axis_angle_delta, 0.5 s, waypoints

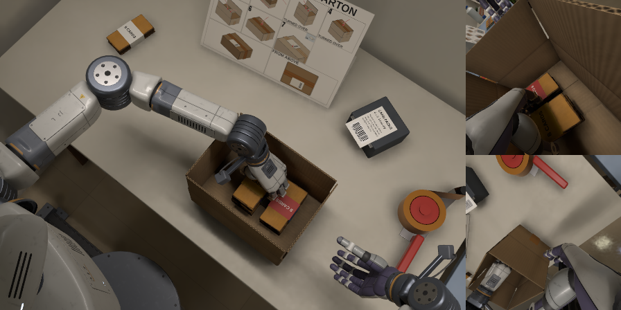R 555 -327 247, -21 96 -21, 5 -20 -98, 96, tips 15 -12 123, 21 105 125, 4 106 126, -13 107 122, -28 104 102. L 555 -73 78, -5 24 -97, -20 95 24, 74, tips 15 -2 125, 21 -92 126, 4 -91 125, -12 -92 121, -27 -93 108. Base. Camera 273 -303 1317, 22 25 -94, 76 -65 0

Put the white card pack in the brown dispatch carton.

right position: 0.0 0.0 0.0; thumb: 0.0 0.0 0.0; index: 0.0 0.1 0.0; middle: 0.0 0.0 0.0; ring: 0.0 0.0 0.0; little: 0.0 0.0 0.0
left position: 0.0 0.1 8.5; gripper: 7.4; thumb: 0.0 0.0 0.0; index: 0.0 0.0 0.0; ring: 0.0 0.0 0.0; little: 0.0 0.0 0.0
base: 0.0 0.0 0.0
